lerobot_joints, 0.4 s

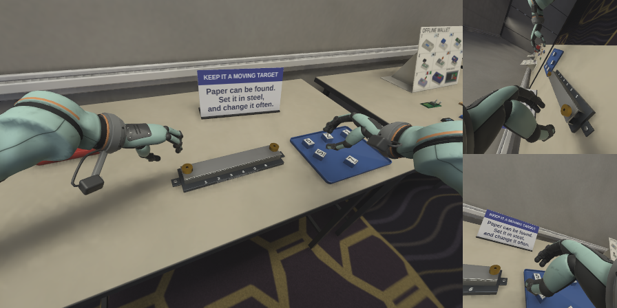R joints 11 77 24 130 72 -71 91, 530 -352 941, 44 34 -83, 88 -37 31, 33, tips 13 19 104, 20 64 105, 5 65 104. L joints 82 56 -48 111 89 -59 11, 569 27 912, 34 -18 -92, -26 92 -28, 34, tips 13 -18 104, 20 -64 105, 5 -65 105. Torso joints 119. Base. Head -14 27. Camera 241 -23 1222, 68 -21 -70, -23 -97 7
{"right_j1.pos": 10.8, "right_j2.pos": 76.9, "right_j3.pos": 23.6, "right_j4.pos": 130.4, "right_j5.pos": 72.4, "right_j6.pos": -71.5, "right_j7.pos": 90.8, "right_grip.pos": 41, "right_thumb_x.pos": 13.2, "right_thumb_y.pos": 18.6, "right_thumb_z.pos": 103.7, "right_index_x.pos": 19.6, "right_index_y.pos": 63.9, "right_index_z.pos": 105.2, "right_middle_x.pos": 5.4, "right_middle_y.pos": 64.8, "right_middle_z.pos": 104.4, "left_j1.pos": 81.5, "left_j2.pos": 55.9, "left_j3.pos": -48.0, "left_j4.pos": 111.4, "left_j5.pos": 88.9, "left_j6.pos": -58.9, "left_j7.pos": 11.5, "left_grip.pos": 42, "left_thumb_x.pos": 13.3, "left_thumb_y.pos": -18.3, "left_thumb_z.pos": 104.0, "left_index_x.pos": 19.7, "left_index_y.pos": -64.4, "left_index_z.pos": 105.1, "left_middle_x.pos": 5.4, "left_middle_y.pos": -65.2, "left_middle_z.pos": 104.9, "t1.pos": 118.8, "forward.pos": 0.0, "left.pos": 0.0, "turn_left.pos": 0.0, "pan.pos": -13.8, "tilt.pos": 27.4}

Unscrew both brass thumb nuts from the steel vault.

{"right_j1.pos": 23.8, "right_j2.pos": 82.8, "right_j3.pos": 5.8, "right_j4.pos": 129.4, "right_j5.pos": 67.2, "right_j6.pos": -70.4, "right_j7.pos": 84.0, "right_grip.pos": 51, "right_thumb_x.pos": 12.9, "right_thumb_y.pos": 12.7, "right_thumb_z.pos": 104.4, "right_index_x.pos": 19.6, "right_index_y.pos": 66.4, "right_index_z.pos": 105.6, "right_middle_x.pos": 5.4, "right_middle_y.pos": 66.3, "right_middle_z.pos": 105.4, "left_j1.pos": 81.5, "left_j2.pos": 55.9, "left_j3.pos": -48.0, "left_j4.pos": 111.4, "left_j5.pos": 88.9, "left_j6.pos": -58.8, "left_j7.pos": 11.4, "left_grip.pos": 51, "left_thumb_x.pos": 13.0, "left_thumb_y.pos": -12.1, "left_thumb_z.pos": 104.4, "left_index_x.pos": 19.7, "left_index_y.pos": -66.2, "left_index_z.pos": 105.5, "left_middle_x.pos": 5.4, "left_middle_y.pos": -66.1, "left_middle_z.pos": 105.4, "t1.pos": 119.1, "forward.pos": -0.1, "left.pos": -0.1, "turn_left.pos": 0.0, "pan.pos": -13.6, "tilt.pos": 27.4}
